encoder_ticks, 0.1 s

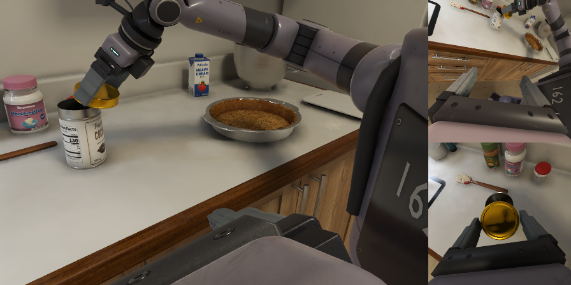R joints 92 76 -76 106 -112 74 42, 521 -440 1076, 64 -13 -76, -20 -98 1, 84. L joints 58 28 -25 140 -95 89 39, 309 44 1141, 23 -81 -54, -85 -44 30, 94. Torso joints 369. Camera 267 135 1261, 6 -90 -44, -100 -8 4
3091,2917,1189,3256,773,2896,2522,84,2707,2367,1768,3639,962,3058,2488,94,369

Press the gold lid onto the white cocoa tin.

3090,2917,1190,3256,773,2896,2522,71,2708,2367,1768,3639,962,3058,2488,94,369
